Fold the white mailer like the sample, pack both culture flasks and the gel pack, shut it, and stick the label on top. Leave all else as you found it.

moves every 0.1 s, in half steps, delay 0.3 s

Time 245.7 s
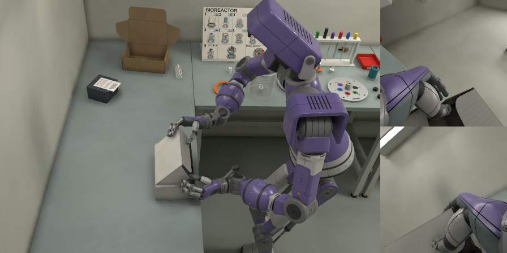C541 R505788559459525412412466532051t517517624i521581626m504586625r488594622e580767655 L512802514407478530528509595021t515471624i522436625m504436625r487436621e613792478

R504516500506502520500t498490501i500506500m500499500r499491500 L570476450496514502500e539444416
R506520499508500521500t497492501i500503500m500497500r500490500 L570470446496516500500
R510524499510500523500t497492500i500502500m500499500r500491499 L549478462498512500500
R512526499510500523500t497496500i500499500m500498500r500490499 L519492484
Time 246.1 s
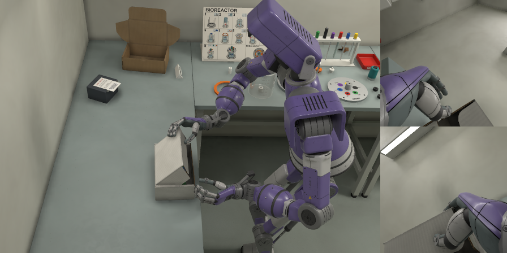C541 R505789559457523413415457531042t518522624i521576625m504582625r488591622e580769654 L526800508409478535534510594024t515473624i521434625m504434625r488433622e624786468

R510528499508500521500r500491499 L502498498
R510526499506500518500t497498500r500496500
R510524499505500514500t499505500i500498500r500498500
R510522499503500510500t500511499i500496500m500498500
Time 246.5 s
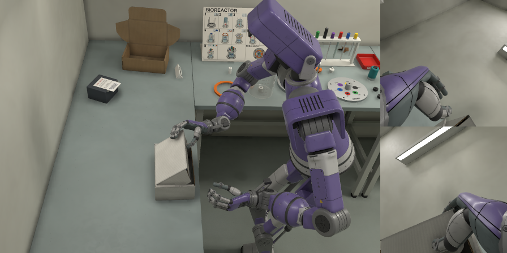C541 R506794559452521415424441527053t516512624i521580625m504580625r487583621e581771652 L537796500412479543541512590024t515473624i521434625m504434625r488433622e629776454

R508522499500500502500t500512499i500496500r500499500
R508518499497500492500t499507499i500498500r500498500
R506510499494500480500t499504500i500501500m499500500
R504504500489500471500t499498500i500504500m500502500r499497500
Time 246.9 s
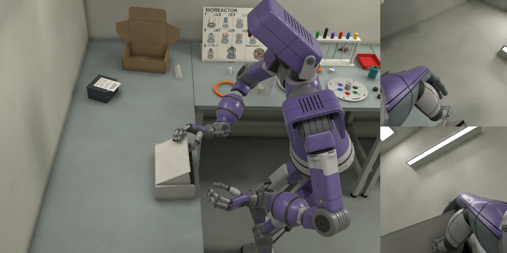C541 R509798559450519415431432525049t516514624i521577625m504579625r488584621e581774649 L537796500412479543541512590024t515473624i521434625m504434625r488433622e629776455

R502500500487500463500t500495500i500506500m500503500
R502500498487500461500t500498500i500502500m501500500r499493500
R504502496487500463500t500494500i500506500m500504500r499498500e503490512
R506508495487500469500t500498500i500501500m500501500r499495500
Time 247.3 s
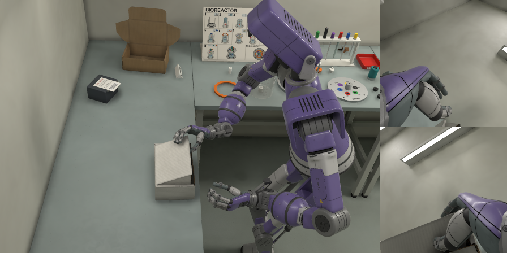C541 R510800559452521415424441528047t515516624i521577625m504579625r488586621e583774650 L537796500412479543541512590024t515473624i521434625m504434625r488433622e629776455

R505510494490498475500t500495500i500505500m499505500r499499500
R505512494492498479500t500500501i500501500m500501500r499496500
R503512494492500481500t500498500i500503500m500503500r499498500
R502512496495500484500
